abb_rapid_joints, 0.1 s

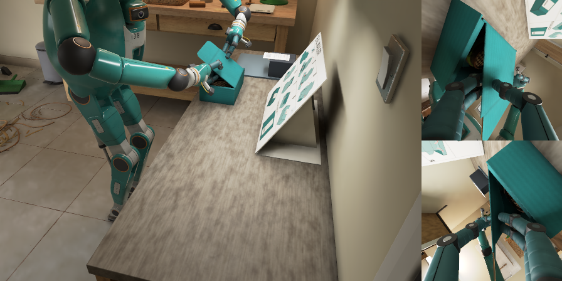R joints 53 67 -68 102 2 22 -85, 483 -91 920, 33 92 -20, -58 3 -81, 23, tips 0 -20 146, 12 19 146, -12 21 147. L joints 82 59 -88 84 -24 48 -59, 489 70 918, -11 -84 -53, 51 -51 70, 1, tips 0 8 142, 12 -10 147, -12 -9 145. Torso joints 475. Base. Camera 721 -1191 1383, -18 80 -57, 97 24 2
T_ROB_R: MoveAbsJ [53.2,66.7,-67.8,102.4,2.1,22.4,-84.5], vmax, fine, tool0;
T_ROB_R: g_MoveTo 22.9;
T_ROB_R: Set_thumb [0.0,-19.7,145.7];
T_ROB_R: Set_index [11.5,19.2,146.5];
T_ROB_R: Set_middle [-11.5,21.3,146.9];
T_ROB_L: MoveAbsJ [81.7,58.7,-87.8,84.2,-23.6,48.5,-58.7], vmax, fine, tool0;
T_ROB_L: g_MoveTo 0.8;
T_ROB_L: Set_thumb [0.0,8.3,141.9];
T_ROB_L: Set_index [11.5,-9.8,146.6];
T_ROB_L: Set_middle [-11.5,-9.4,145.1];
Set_torso [475.0];
Set_base [0.0,0.0,0.0];

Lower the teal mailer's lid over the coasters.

T_ROB_R: MoveAbsJ [52.4,68.0,-67.2,101.9,2.3,24.2,-84.4], vmax, fine, tool0;
T_ROB_R: g_MoveTo 20.6;
T_ROB_R: Set_thumb [0.0,-19.8,145.7];
T_ROB_R: Set_index [11.5,19.3,146.4];
T_ROB_R: Set_middle [-11.5,16.8,145.9];
T_ROB_L: MoveAbsJ [81.7,58.6,-87.8,84.4,-23.9,48.4,-59.1], vmax, fine, tool0;
T_ROB_L: g_MoveTo 0.0;
T_ROB_L: Set_thumb [0.0,-6.9,134.3];
T_ROB_L: Set_index [11.5,15.2,132.6];
T_ROB_L: Set_middle [-11.5,1.0,140.1];
